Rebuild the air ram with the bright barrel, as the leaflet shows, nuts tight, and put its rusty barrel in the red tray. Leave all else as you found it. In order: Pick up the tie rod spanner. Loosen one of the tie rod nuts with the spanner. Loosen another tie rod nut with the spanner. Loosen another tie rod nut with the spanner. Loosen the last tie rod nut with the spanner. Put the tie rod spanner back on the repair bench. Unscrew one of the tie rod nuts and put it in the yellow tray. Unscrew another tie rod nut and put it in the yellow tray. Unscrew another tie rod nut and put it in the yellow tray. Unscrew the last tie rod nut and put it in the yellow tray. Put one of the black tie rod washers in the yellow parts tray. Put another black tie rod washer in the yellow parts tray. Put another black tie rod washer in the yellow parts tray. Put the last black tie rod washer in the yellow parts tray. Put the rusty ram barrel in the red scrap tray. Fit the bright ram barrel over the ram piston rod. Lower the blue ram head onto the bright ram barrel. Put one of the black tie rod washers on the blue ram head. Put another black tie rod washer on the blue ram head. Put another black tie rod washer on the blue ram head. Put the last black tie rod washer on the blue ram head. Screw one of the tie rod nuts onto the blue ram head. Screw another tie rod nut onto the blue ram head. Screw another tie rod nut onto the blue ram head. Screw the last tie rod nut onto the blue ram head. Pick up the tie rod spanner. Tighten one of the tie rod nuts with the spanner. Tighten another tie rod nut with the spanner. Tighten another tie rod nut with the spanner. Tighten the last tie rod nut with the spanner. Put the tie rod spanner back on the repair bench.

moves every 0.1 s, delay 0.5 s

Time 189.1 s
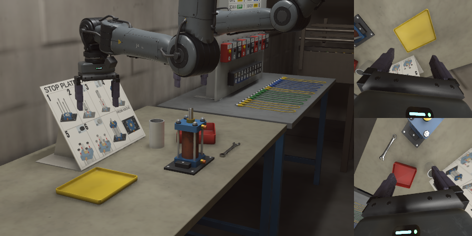C515 R510579652500600500412500452094e584515600 L445580570500600500412500452094e512532511

B524470565
B523472560
B521474555
B519476550
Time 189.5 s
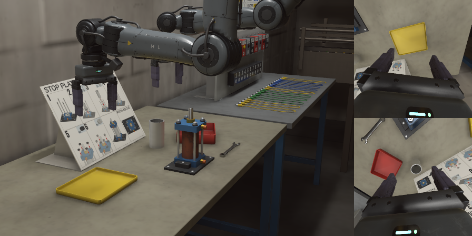C515 R490579653500600500426500433094e574515621 L446580558500600500426500433094e525532516

B517479545
B514481539
B512484533
B510487527
